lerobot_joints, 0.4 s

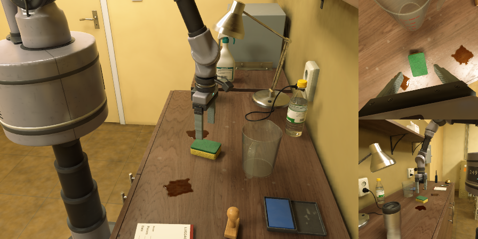R joints 43 69 89 -6 25 12, 384 -331 984, 0 0 -100, -88 -47 0, 96. Torso joints 436. Camera -181 -984 1525, 49 71 -51, 80 -59 -4
{"j1.pos": 43.2, "j2.pos": 69.4, "j3.pos": 88.8, "j4.pos": -5.6, "j5.pos": 25.3, "j6.pos": 11.7, "grip.pos": 87, "t1.pos": 436.5}

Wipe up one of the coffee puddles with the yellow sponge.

{"j1.pos": 43.3, "j2.pos": 75.4, "j3.pos": 83.8, "j4.pos": -5.6, "j5.pos": 23.8, "j6.pos": 12.9, "grip.pos": 78, "t1.pos": 436.4}
